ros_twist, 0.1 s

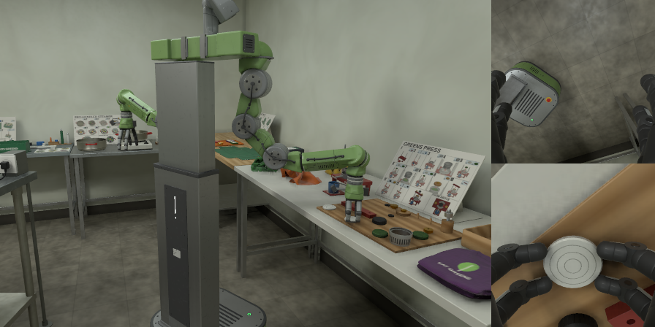R 256 -553 13, 0 -1 -100, 90 44 -1, 42, tips 18 -30 131, 18 28 131, -18 28 131, -18 -29 131. L 4 617 202, 0 0 -100, 81 59 0, 126, tips 18 74 147, 18 -74 147, -18 -74 147, -18 74 147. Base. Camera -1033 -1099 530, 74 63 -22, 65 -76 1

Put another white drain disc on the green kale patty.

right_twist: {linear: {x: 0.023, y: 0.005, z: 0.072}, angular: {x: 0.05, y: -0.07, z: 0.08}}
right_gripper: {position: 0.028}
right_thumb: {thumb_x: 0.000, thumb_y: 0.012, thumb_z: -0.006}
right_index: {index_x: 0.000, index_y: 0.000, index_z: 0.000}
right_middle: {middle_x: 0.000, middle_y: 0.000, middle_z: 0.000}
right_ring: {ring_x: 0.000, ring_y: 0.000, ring_z: 0.000}
left_twist: {linear: {x: 0.000, y: 0.000, z: 0.000}, angular: {x: 0.00, y: 0.00, z: 0.00}}
left_gripper: {position: 0.126}
left_thumb: {thumb_x: 0.000, thumb_y: 0.000, thumb_z: 0.000}
left_index: {index_x: 0.000, index_y: 0.000, index_z: 0.000}
left_middle: {middle_x: 0.000, middle_y: 0.000, middle_z: 0.000}
left_ring: {ring_x: 0.000, ring_y: 0.000, ring_z: 0.000}
cmd_vel: {linear: {x: 0.000, y: 0.000}, angular: {z: 0.00}}
